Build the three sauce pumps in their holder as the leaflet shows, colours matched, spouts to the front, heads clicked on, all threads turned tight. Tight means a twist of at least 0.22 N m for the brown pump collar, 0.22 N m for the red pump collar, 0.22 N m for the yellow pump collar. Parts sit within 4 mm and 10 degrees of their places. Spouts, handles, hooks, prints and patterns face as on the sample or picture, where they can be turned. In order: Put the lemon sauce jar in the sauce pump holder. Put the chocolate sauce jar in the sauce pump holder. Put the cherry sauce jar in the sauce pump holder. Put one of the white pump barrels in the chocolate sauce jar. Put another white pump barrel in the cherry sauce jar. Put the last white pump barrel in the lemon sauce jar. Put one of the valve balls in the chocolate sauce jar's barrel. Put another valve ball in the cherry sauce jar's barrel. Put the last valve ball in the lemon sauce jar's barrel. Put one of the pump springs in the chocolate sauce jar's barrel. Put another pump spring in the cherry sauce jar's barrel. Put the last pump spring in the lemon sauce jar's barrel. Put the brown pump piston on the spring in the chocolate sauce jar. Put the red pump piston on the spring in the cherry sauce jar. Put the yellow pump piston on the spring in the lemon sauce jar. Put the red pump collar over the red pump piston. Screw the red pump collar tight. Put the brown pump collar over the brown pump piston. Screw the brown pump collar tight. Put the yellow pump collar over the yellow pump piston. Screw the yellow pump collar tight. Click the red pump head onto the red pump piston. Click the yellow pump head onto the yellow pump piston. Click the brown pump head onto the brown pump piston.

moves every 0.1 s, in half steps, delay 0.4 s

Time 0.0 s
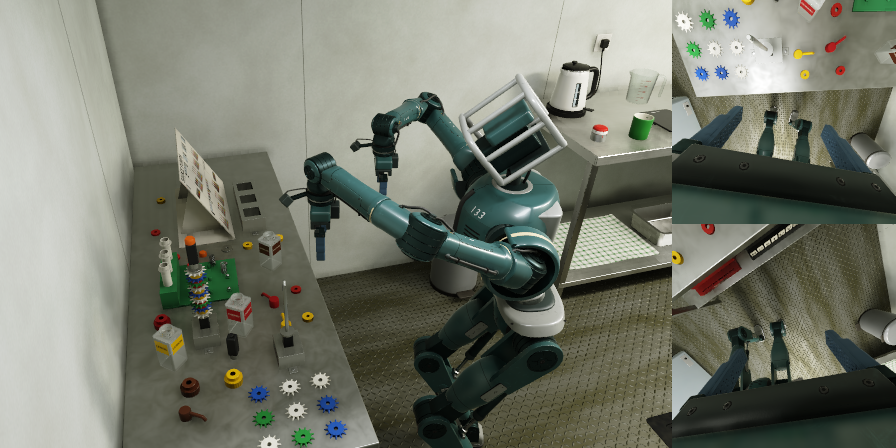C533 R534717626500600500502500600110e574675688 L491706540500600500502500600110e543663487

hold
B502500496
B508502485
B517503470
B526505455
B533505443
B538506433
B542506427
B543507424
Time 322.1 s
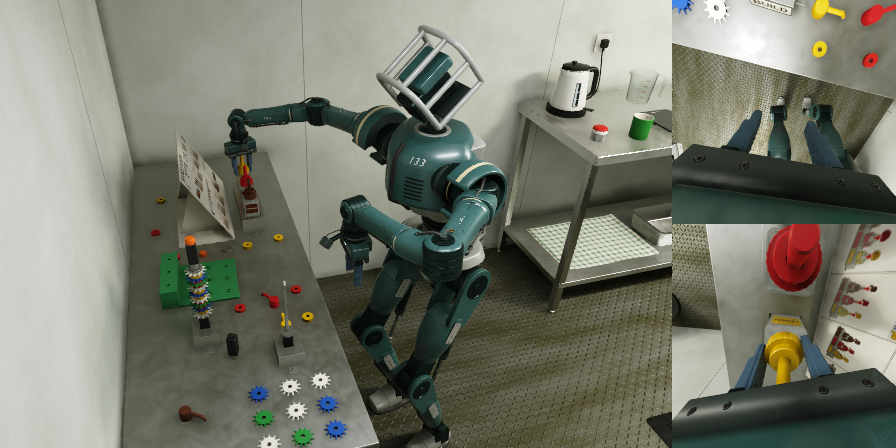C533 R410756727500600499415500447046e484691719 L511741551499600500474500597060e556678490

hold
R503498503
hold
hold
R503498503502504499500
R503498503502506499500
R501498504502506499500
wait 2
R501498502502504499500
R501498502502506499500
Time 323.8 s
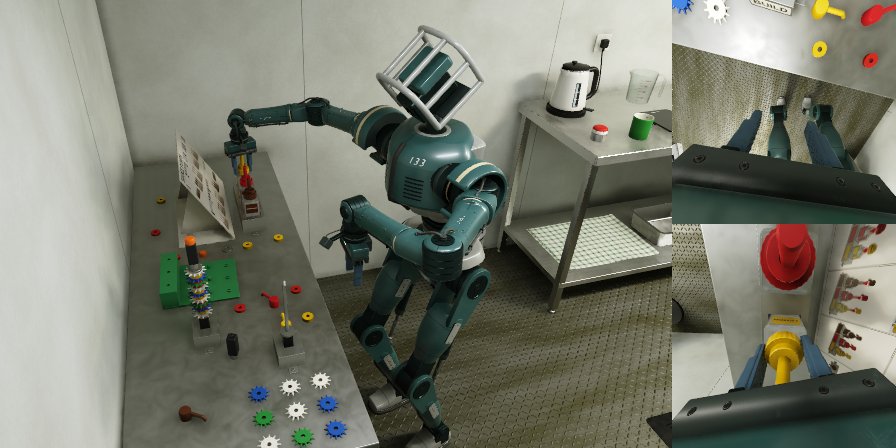C533 R410756727500600499413500450046e484691719 L511741551499600500474500597060e556678490

hold
R503498503502504499514 L510494487
R501494502 L521488472
R501474502 L535478454
R499452498 L545472441
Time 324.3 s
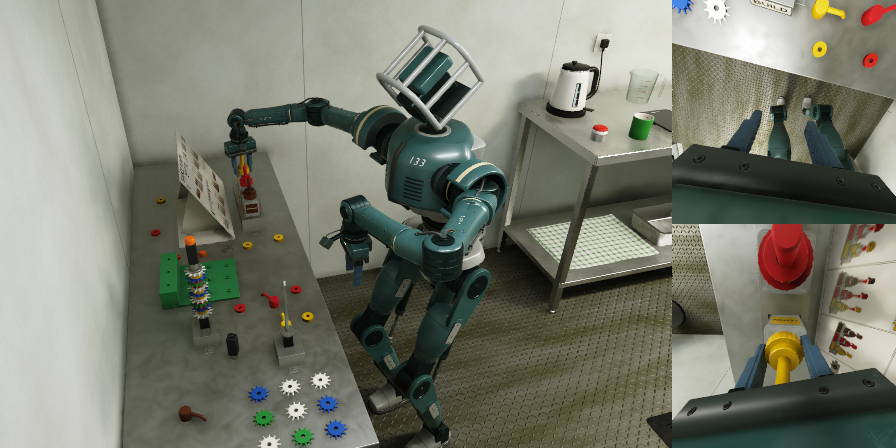C533 R410756727500600499412500452046e484692719 L511741551499600500474500597060e556678490

R499420498 L548470433
R499402496 L546472437
R503410482500496500500 L538478451
R510436461500494500486 L525484467499500498500
R517474432500490500500 L512492483
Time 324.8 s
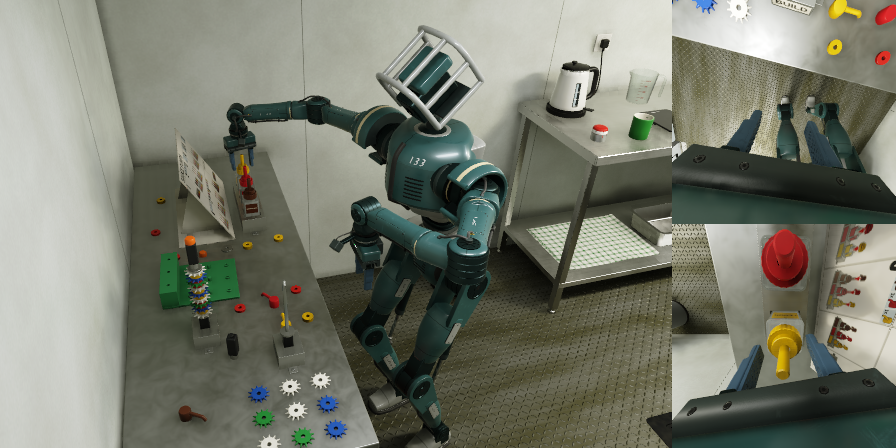C533 R410749728501600500411501454060e484690719 L519736541499600500474499596060e568677486

R524504406500486500500
R528524392500484500500
R530530388499484498500
R530530388497484500500
R532530387497484500500
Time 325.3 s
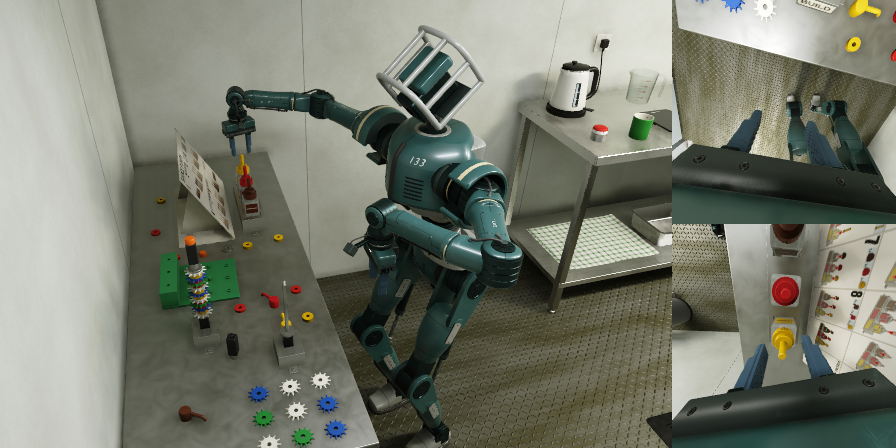C533 R413732718500600500414500449046e487686721 L526732531500600500474500597060e584677483

R532528387499484498500
R529528386499484498500
R529528389498484501500
R530528388498484501500
R530528391499486498500
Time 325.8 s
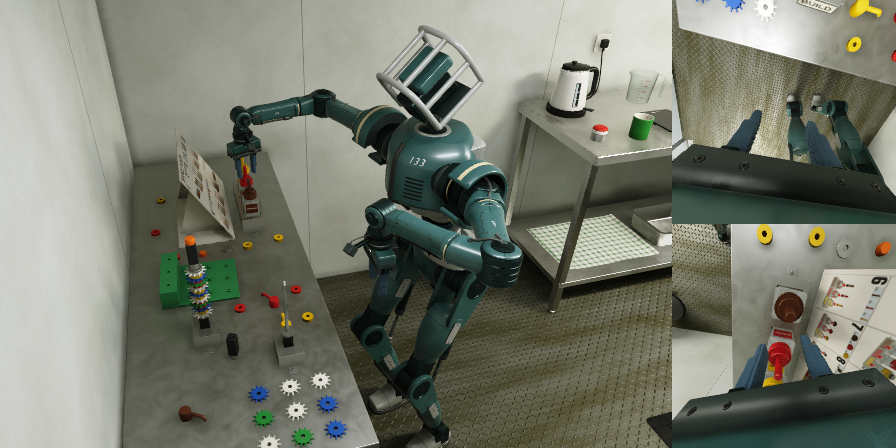C533 R421739689500600500422500437046e488685722 L526732531500600500474500597060e584677483

R529528389499486498500e459538456
R529528389500484500500
R529526389498484501500 L500498500
R529528389497484500500
R529528389499484498500
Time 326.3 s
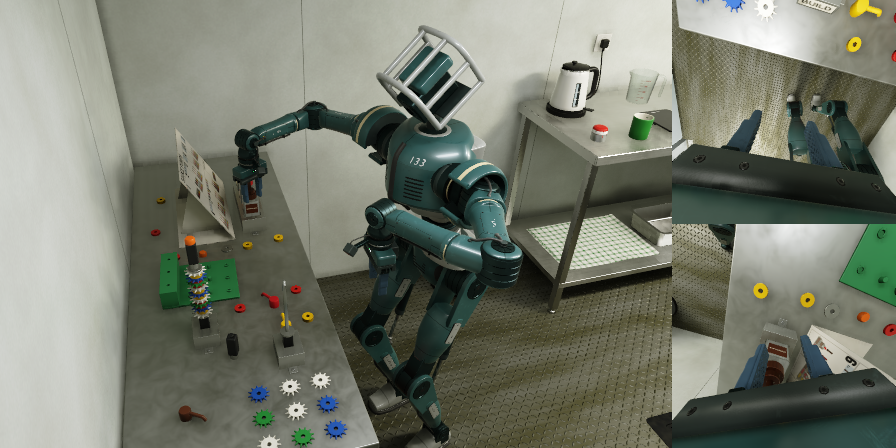C533 R429747660501600500432501427046e481694716 L526732531500600500474500596060e584677483

R529528389500484500500
R529528389500484500500
R530528391500484500500
R529528389498484501500
R529528389498484501500
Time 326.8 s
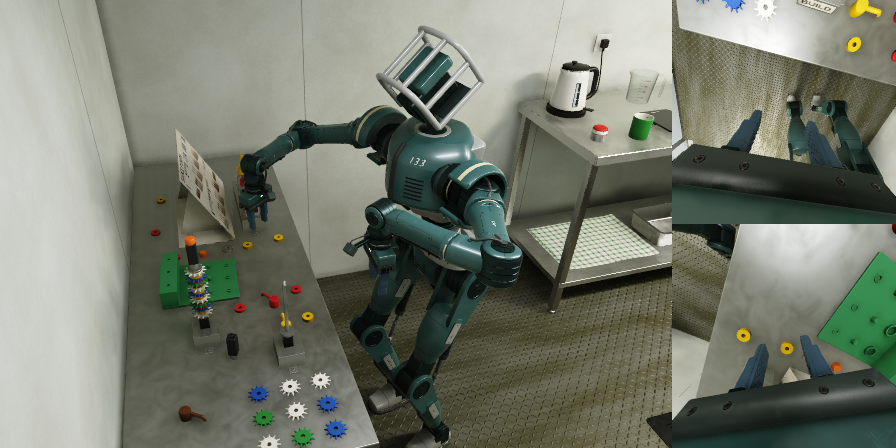C533 R436754631501600500443501418046e471705700 L526732531500600500474500597060e584677483

R530528391497486500500
R529528389499484498500
R527528391500484500500
R528526395498484501500
R526524405498486501500
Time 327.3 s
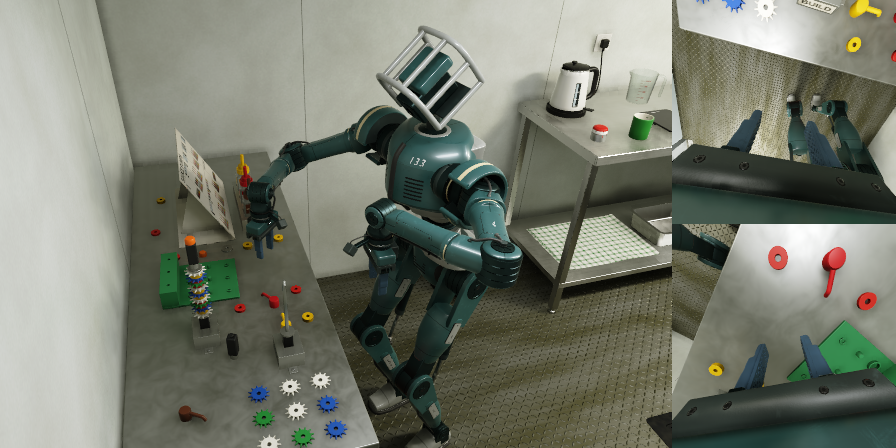C533 R444761603500600501456501410046e464714677 L526732531500600500474500597060e584677483

R520526430498490501500
R512524457
R505516481500498500500
hold
hold
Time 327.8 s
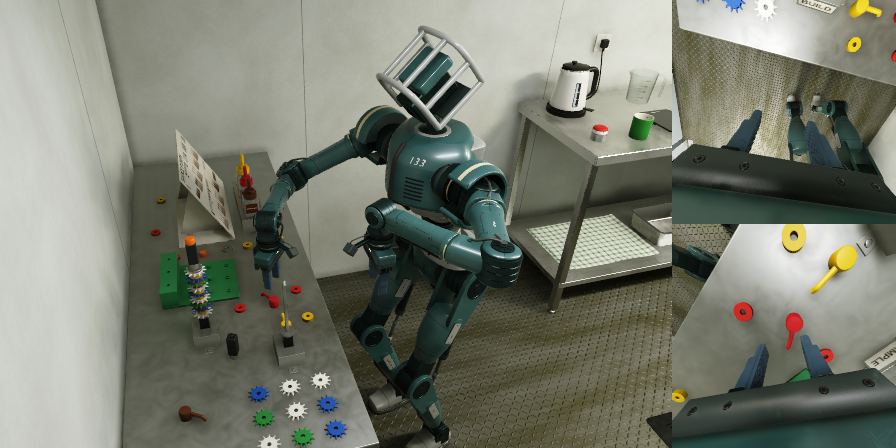C533 R451769575500600501469501405046e465719648 L526732531500600500474500597060e584677483

hold
hold
hold
hold
hold
hold
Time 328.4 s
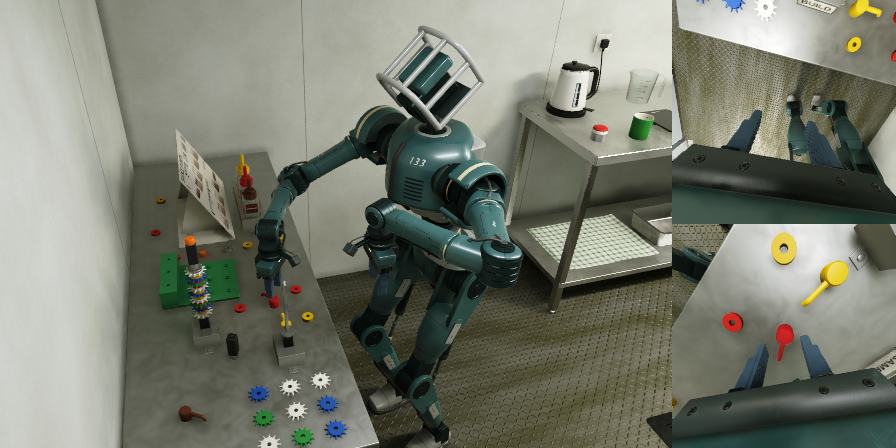C533 R452771572500600501469501405046e465720646 L526732531500600500474500597060e584677483

R499502498
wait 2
R500500500
hold
R500504500
R500518500
R501536502
R501548502
R500550500
R500542500
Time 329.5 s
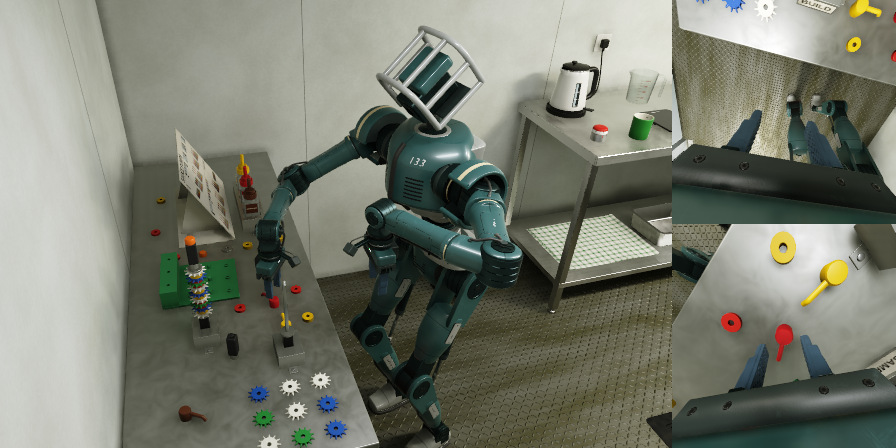C533 R452772572500600501469501405046e465720646 L526732531500600500474500596060e584677483

R500528500498500501472
hold
R500504503500500500500
hold
R500500500
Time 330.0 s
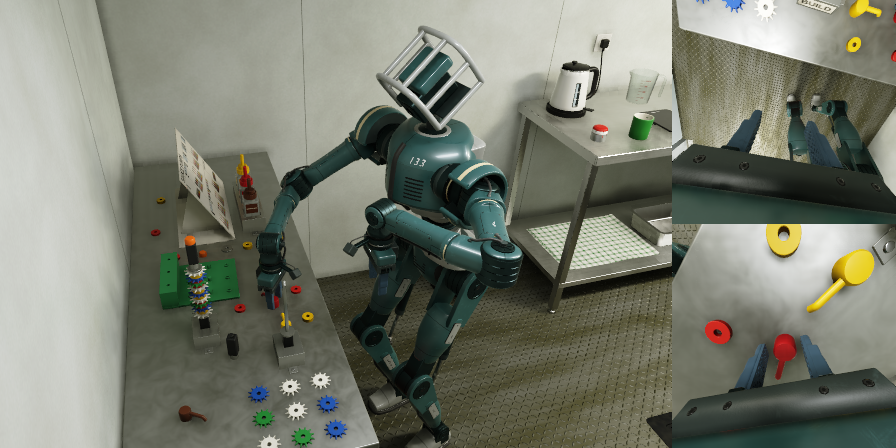C533 R452783572501600501469501405046e468724645 L526732531500600500474500596060e584677483

hold
R500496500
R498476501
R497452505500502500500
R492426519500510500500
R489412540500520500500
R480422568500532500500
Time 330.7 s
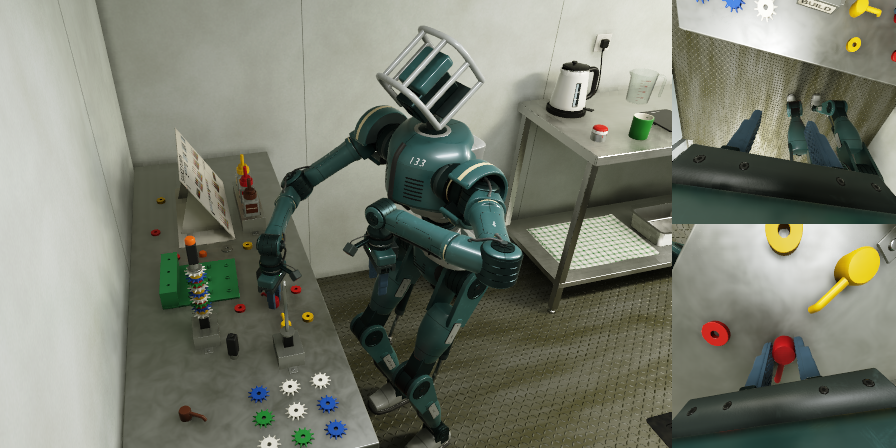C533 R452784572500600500469500405029e468724646 L526732531500600500474500597060e584677483

R474438588500542500500
R471452601502546499500
R471454604502548499500
R469454602502548499500
R469454602502550499500
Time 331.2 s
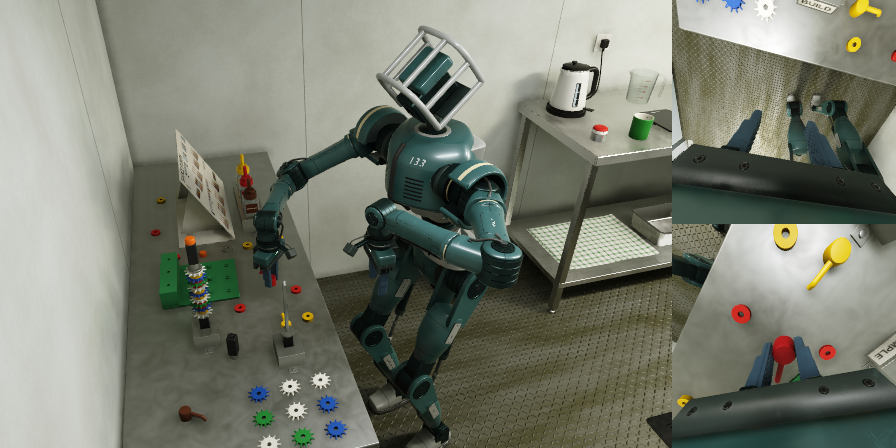C533 R449766580500600500457500410029e464719654 L526732531500600500474500597060e584677483

R469454605502550499500
R471458604500548500500
R469458602500548500500
R468460603502550499500
R469462602502548499500
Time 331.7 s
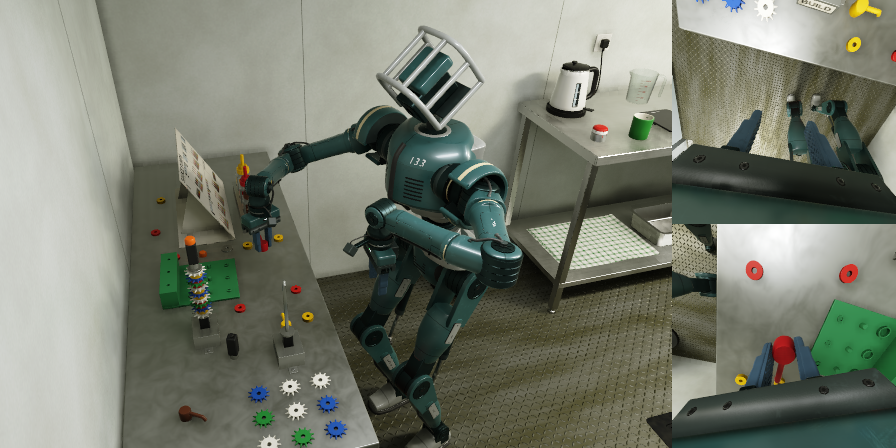C533 R442753607500600500423500436029e464714677 L526732531500600500474500597060e584677483

R469464602501548502500
R471464604501550502500
R469466602502548499500
R469468602502548499500
R469470605500548500500
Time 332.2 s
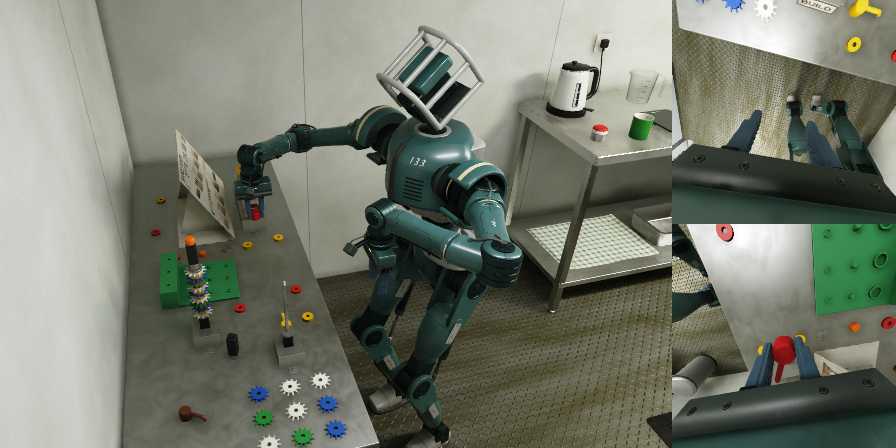C533 R434743633501600500403501475029e469706697 L526732531500600500474500596060e584677483

R469472605501550502500
R469474602501550502500
R469474602503548500500
R469474602503548500500
R470474599501546502500
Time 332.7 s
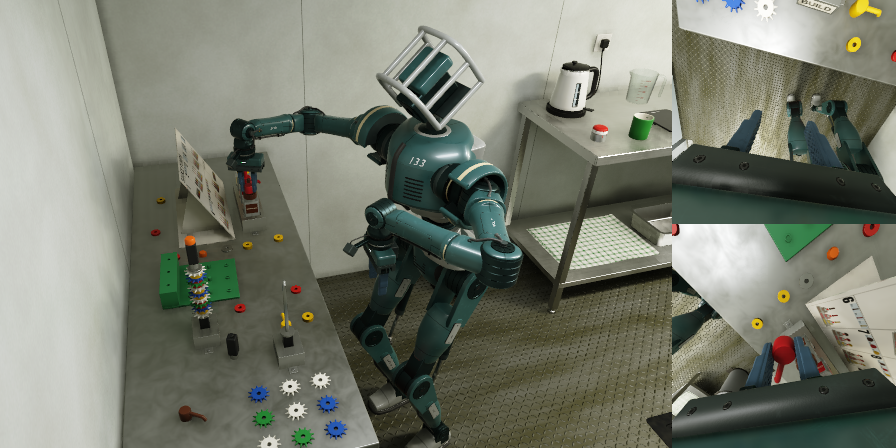C533 R426734660501600500402501520029e478696712 L526732531500600500474500596060e584677483

R471478595501544502500
R477494580500538500500
R484514559500528500500
R491534536501516502500
R495542517501508502500
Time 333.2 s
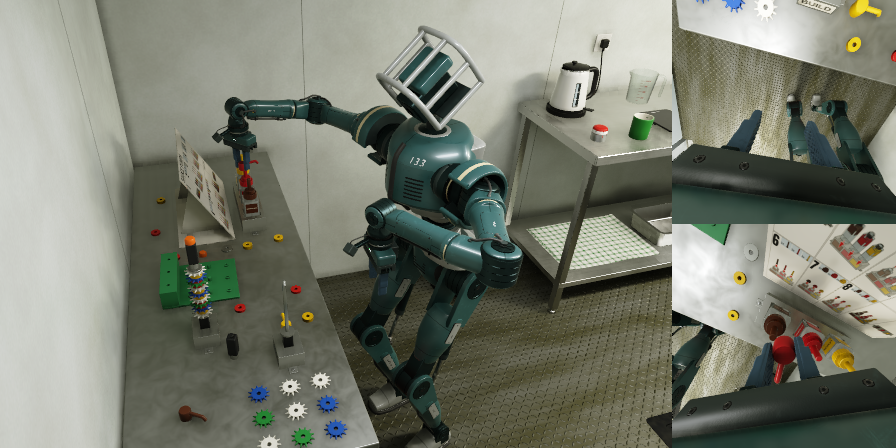C533 R417726689500600500422500563029e484689719 L526732531500600500474500597060e584677483

R499530506
hold
hold
hold
hold
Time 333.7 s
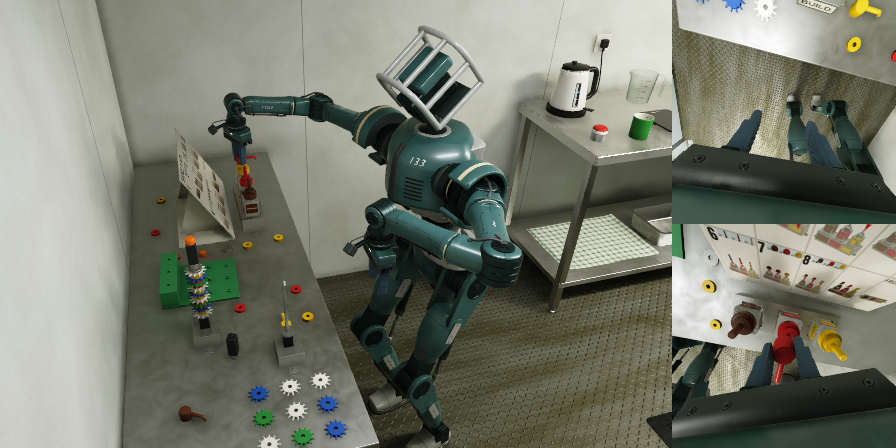C533 R414731700500600500435500576029e485688720 L526732531500600500474500597060e584677483

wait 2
R505502509500502500500
R511506520
R512510521
R510512512
R504508505
hold
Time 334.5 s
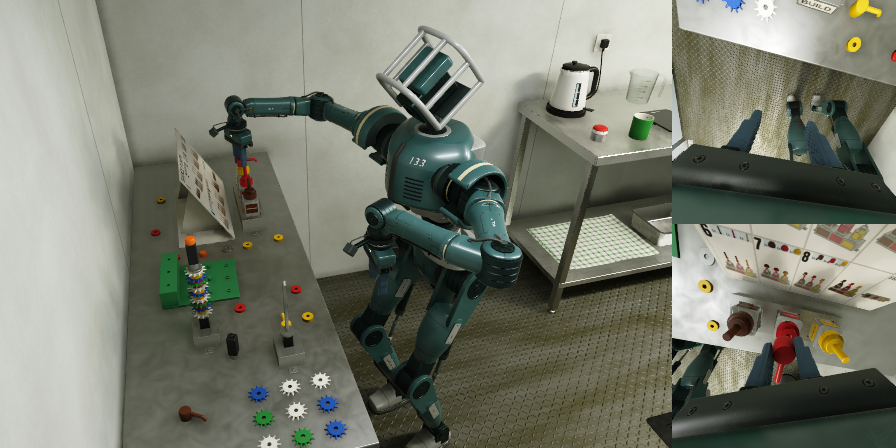C533 R414733702500600500435500576029e486688721 L526732531500600500474500597060e584677483

hold
R500502500
R500506500
R500510500
R500512500
R501512502
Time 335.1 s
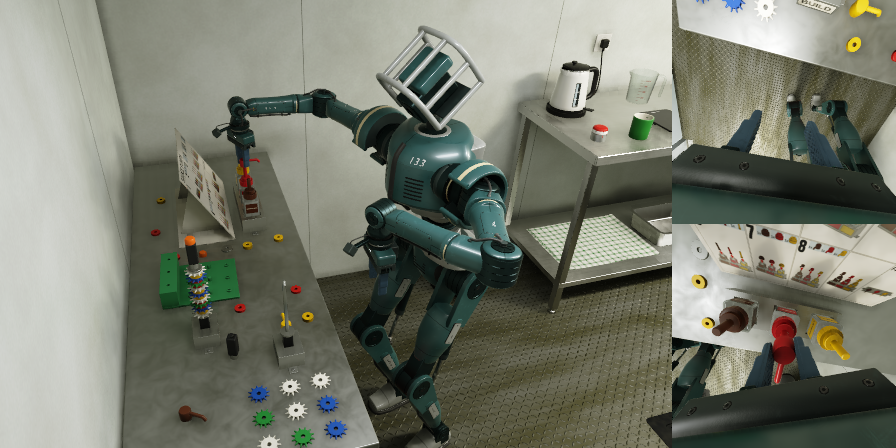C533 R416735704500600500436500576029e488685723 L526732531500600500474500597060e584677483

R500516500
R498516501
R500518500
R500520500
R500522500500500497500
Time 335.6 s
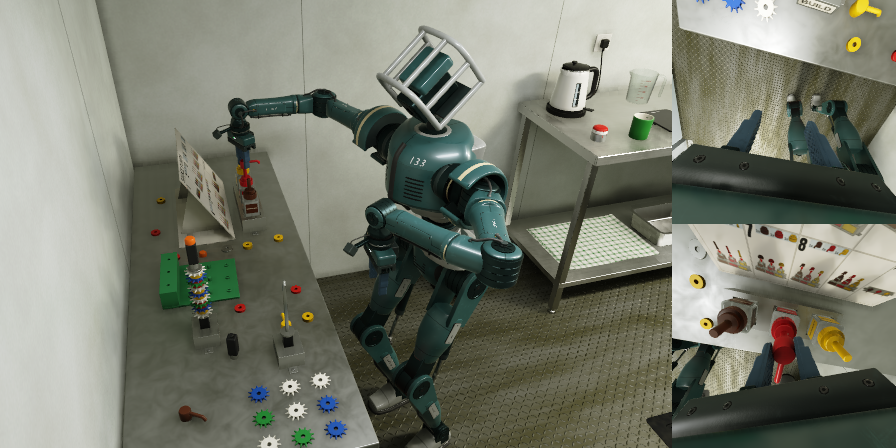C533 R416737704500600500436500577029e489685723 L526732531500600500474500597060e584677483

R498500501499500498500
hold
R498498501500500500500
hold
hold
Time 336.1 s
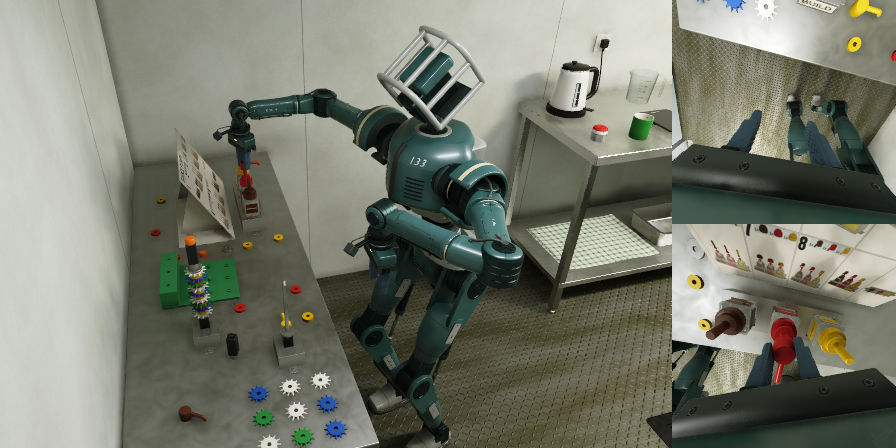C533 R416738704500600500436500577029e489686723 L526732531500600500474500597060e584677483

hold
R502500499
R502506499
R502510499
R500514500
R499520498
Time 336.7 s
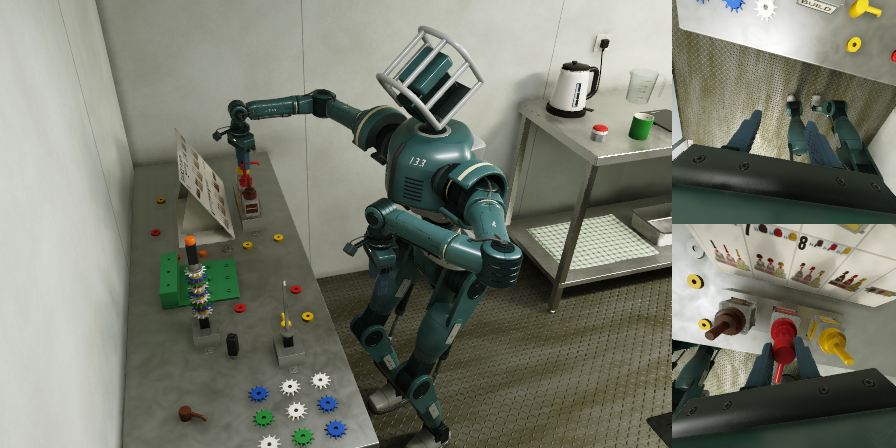C533 R416738704500600500436500577029e489686723 L526732531500600500474500596060e584677483

R499524498
R499526498
R500528500
R500534500500500497500
R499538498
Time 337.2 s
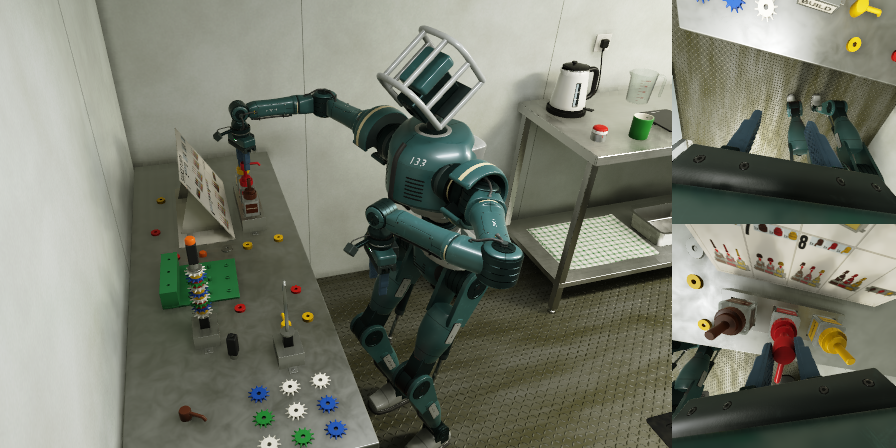C533 R416739704499600500436499577029e489685723 L526732531500600500474500597060e584677483

R499544498
R500548500
R500550500
R494506502499500498500
R496506501500500497500
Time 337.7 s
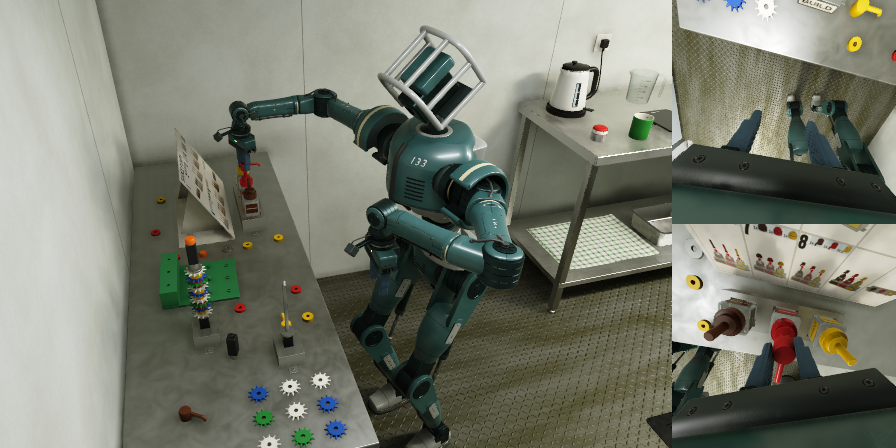C533 R416739704499600500436499577029e489686723 L527732531499600500474500597060e584677483

hold
hold
hold
hold
R498502501
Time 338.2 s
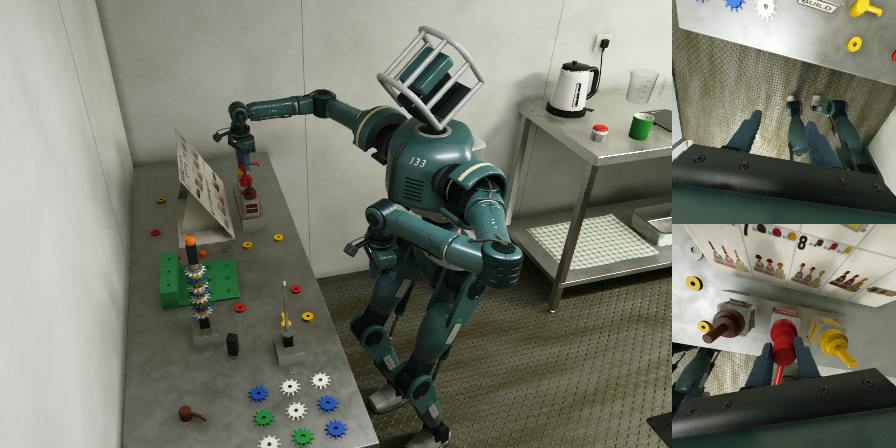C533 R415740704500600500437500577029e489686723 L526732531500600500474500597060e584677483

hold
hold
L500502500
R500500500
hold
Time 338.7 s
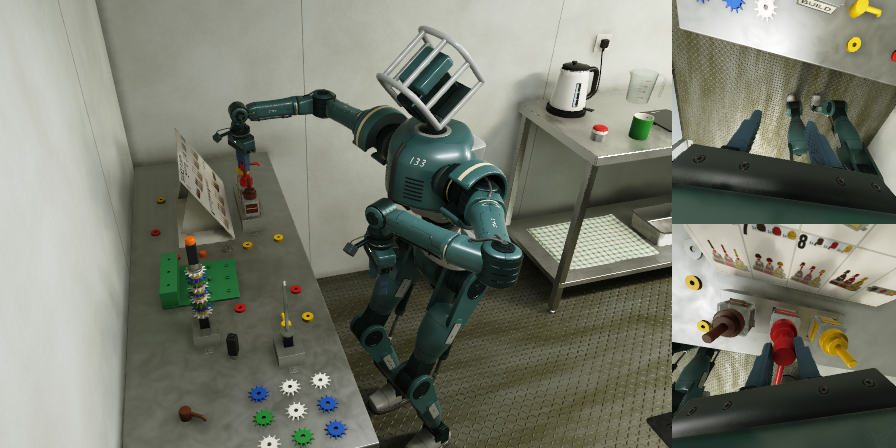C533 R416740704500600500436500577029e489686723 L526732531500600500474500597060e584677483

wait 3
R500504500499500498513
R502502499499498498500
R502484499
R500458497
R501440486500498500500
R504442466500492500504
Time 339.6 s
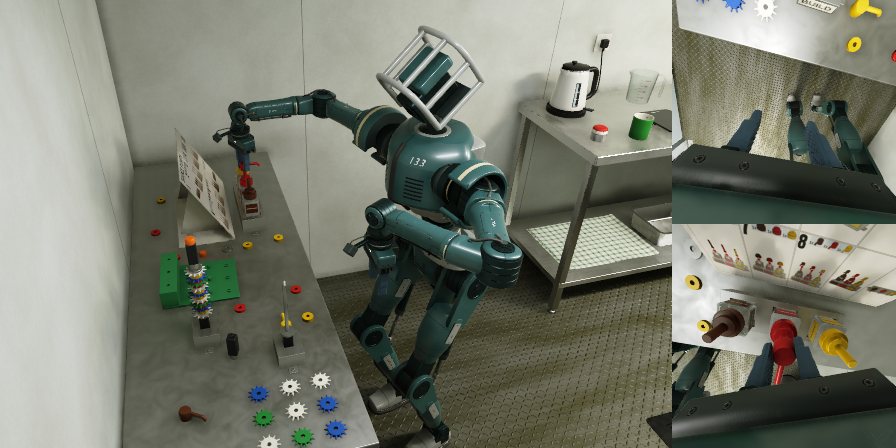C533 R416740704500600500436500577029e488686723 L526732531500600500474500597060e584677483

R508468440500486500500
R512500416500480500500
R514522396500474500500
R516528392500474500500
R515530388499472498500
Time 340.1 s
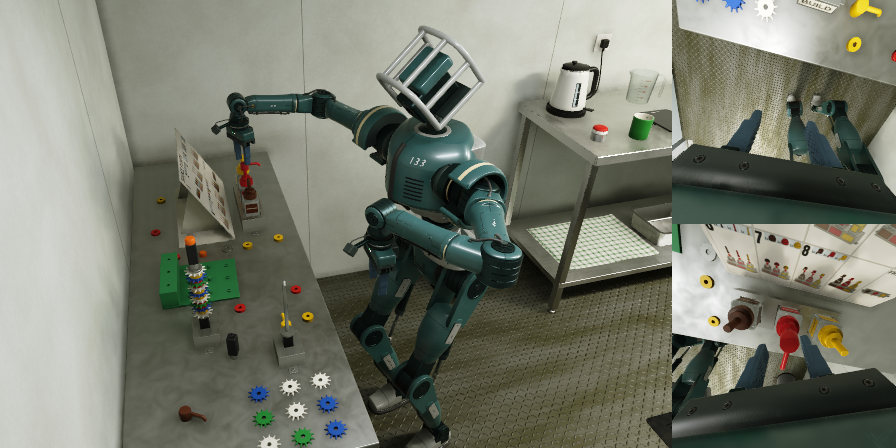C533 R416729700500600499433501574046e487687721 L526732531500600500474500596060e584677483

R516530389499472498500
R516530387499472498500
R517530388500474500500
R517530388498474501500
R520530388498472501500
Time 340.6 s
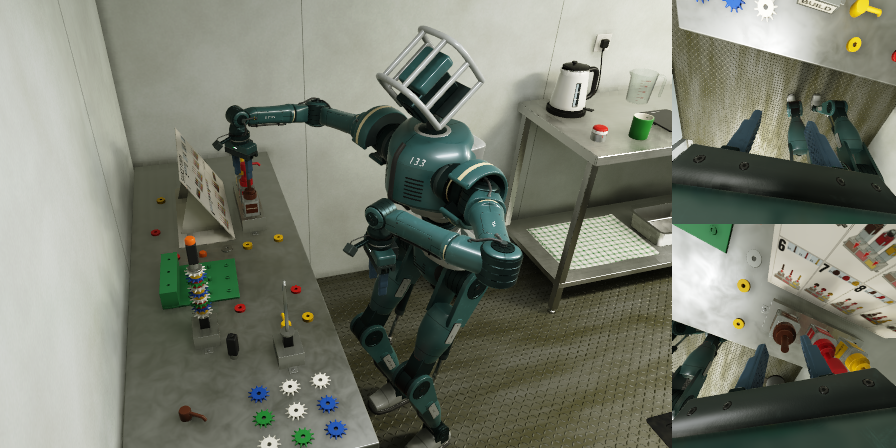C533 R420733676501600500419500559046e481693716 L526732531500600500474500597060e584677483

R523528391499472498500
R526530389499472498500
R527530391500474500500
R530530391498472501500
R533528391498472501500
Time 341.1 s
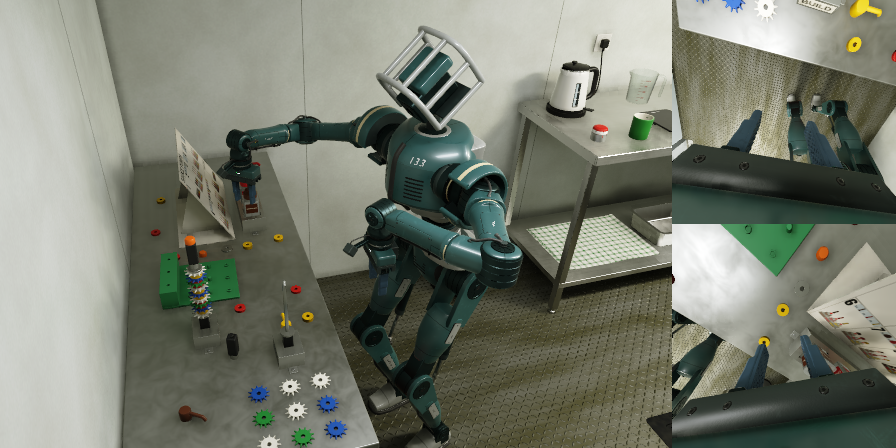C533 R424741647501600500407500538046e472704703 L526732531500600500474500597060e584677483

R534530395499474498500
R537530396499474498500
R539530396498472501500
R544530395498472501500
R544528395498472501500
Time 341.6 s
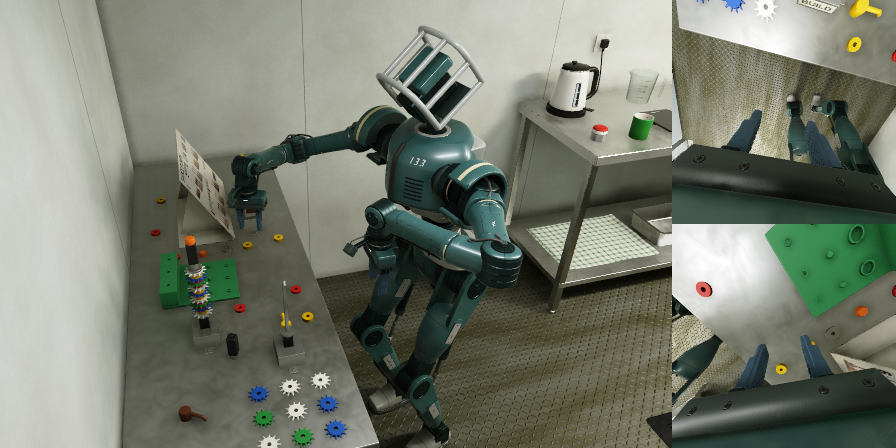C533 R432749618501600500401501513046e465712683 L526732531500600500474500597060e584677483

R546528398499474498500
R548530400499474498500
R549530399498474501500
R548528400498472501500
R549528399500472500500
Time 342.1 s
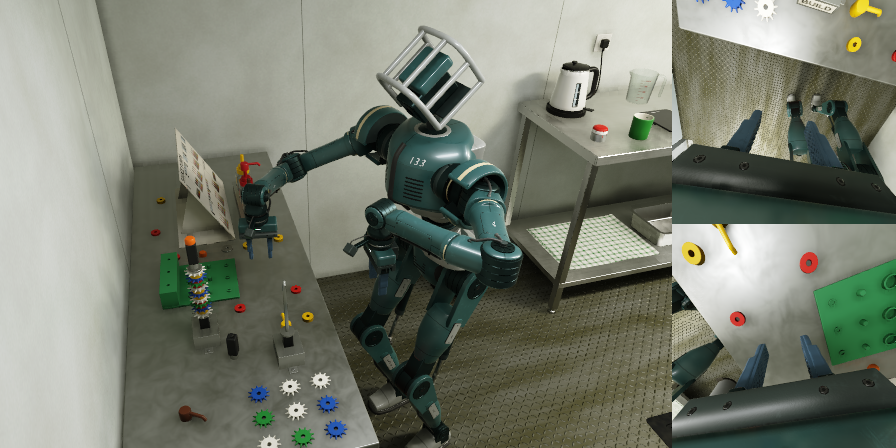C533 R443756591501600500401501488046e463718662 L526732531500600500474500597060e584677483

R549528401500474500500
R545526407498476501500
R540526416498478501500
R529526440497484500500
R518524462497490500500
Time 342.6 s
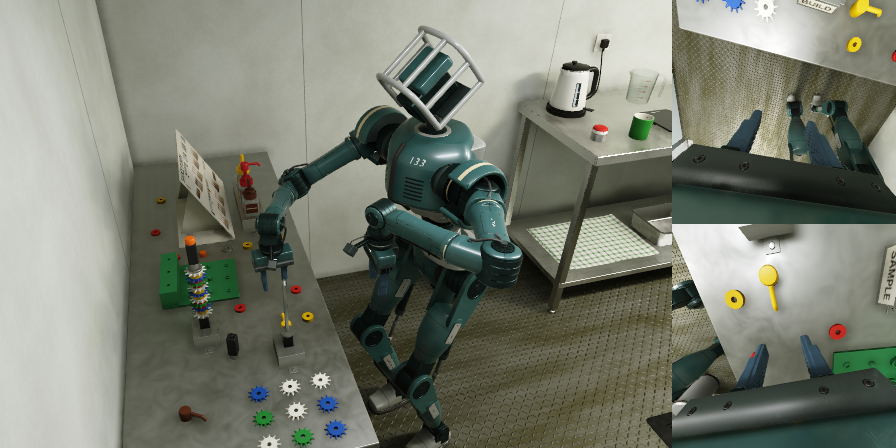C533 R455764565501600501406501465046e467720638 L526732531500600500474500597060e584677483

R506514485500496500500
R502504496500498500500
hold
R500500500
hold
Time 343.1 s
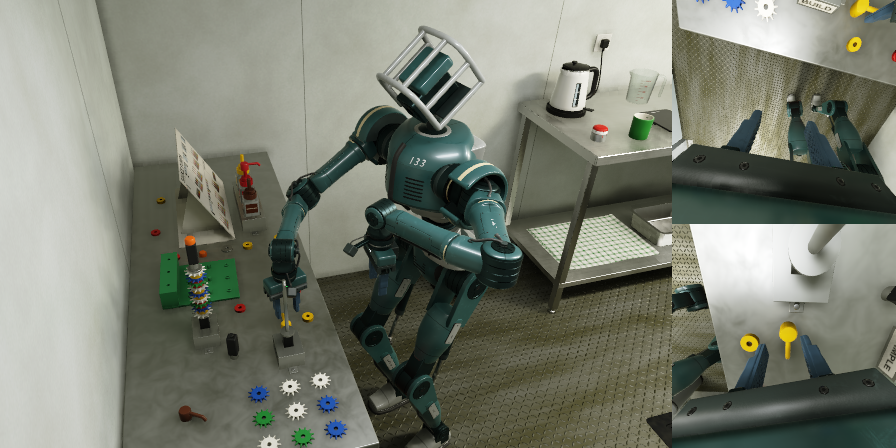C533 R464771547501600500414501450046e475719621 L526732531500600500474500597060e584677483

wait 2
R496518501
R490536500500502503500
R490550500
R496550501
R498540501
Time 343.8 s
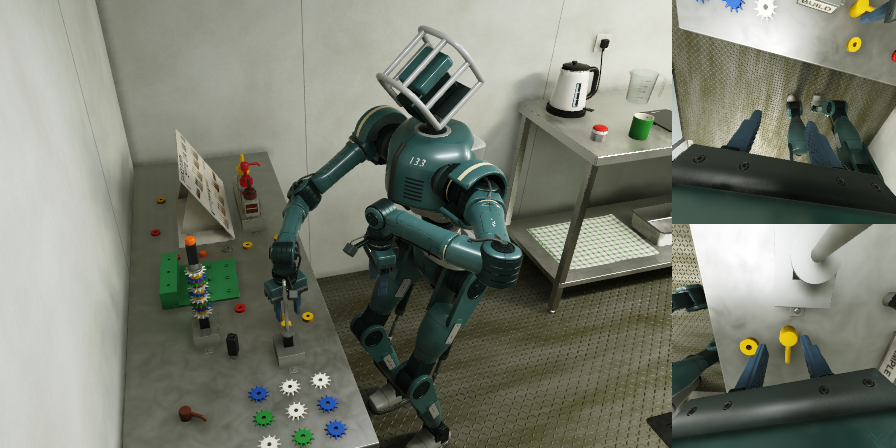C533 R465772546501600500414501449046e475719621 L526732531500600500474500597060e584677483

R498526501
R500514500
hold
R500500500
R498498501500500500472
